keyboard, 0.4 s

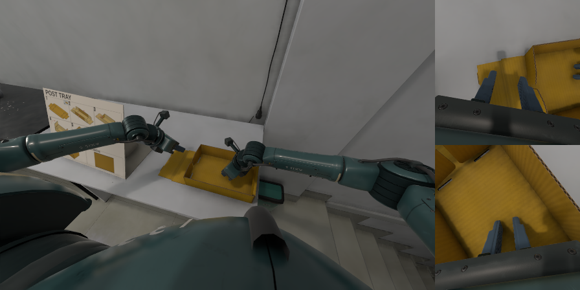R 38 518 344, -35 89 29, 64 0 77, 20. L -165 443 416, 34 83 44, 78 1 -63, 40. Base. Camera 535, 0 72 69, 100 0 0

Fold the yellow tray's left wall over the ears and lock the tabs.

L> a40 f35 s1 k3 q16 l4
